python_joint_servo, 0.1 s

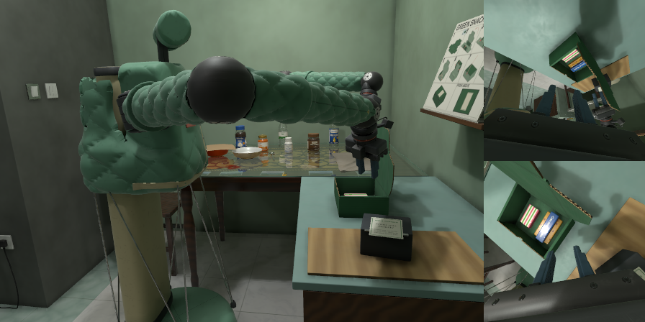R joints 100 51 -106 110 97 -57 10, 767 -165 175, 15 37 -92, 74 -66 -15, 35. L joints 100 49 -100 93 133 -77 73, 791 198 270, -27 -54 -80, 62 -73 29, 34. Torso joints 610. Base. Camera 600 -1214 463, -21 95 -23, 98 20 -6
right.servo_j([1.753, 0.890, -1.853, 1.927, 1.701, -0.996, 0.178])
right.gripper.move(0.035)
left.servo_j([1.753, 0.855, -1.748, 1.625, 2.315, -1.352, 1.282])
left.gripper.move(0.034)
torso.move(0.610)
base.move(0.000, 0.000, 0.000)

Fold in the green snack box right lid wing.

right.servo_j([1.712, 0.935, -1.815, 1.910, 1.761, -0.966, -0.055])
left.servo_j([1.730, 0.858, -1.745, 1.604, 2.413, -1.300, 1.338])
